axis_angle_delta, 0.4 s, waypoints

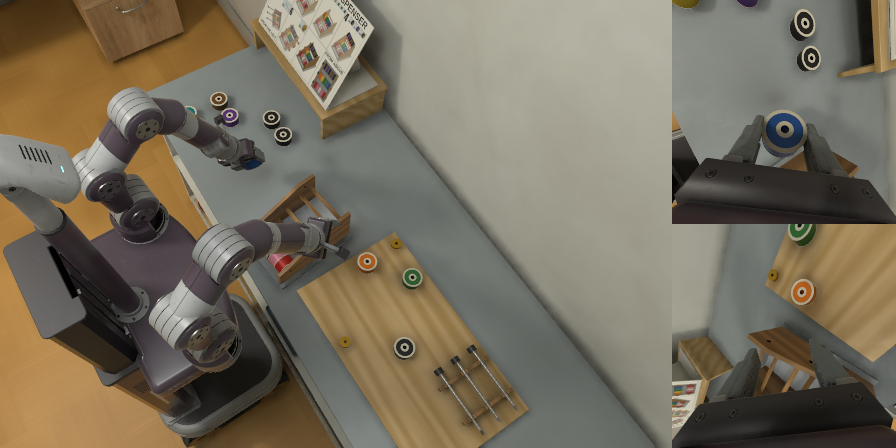R 445 -97 177, 52 13 -85, -63 -61 -48, 69. L 397 242 145, 43 12 -90, 83 -44 34, 55. Base. Camera 86 -603 1548, 26 35 -90, 83 -55 2

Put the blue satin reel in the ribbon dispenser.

right position: 6.0 -5.5 -5.9; rotation: -0.82 -0.41 0.40 39.7
left position: 0.4 -12.1 3.3; rotation: -0.98 0.18 0.08 31.9; gripper: 4.6
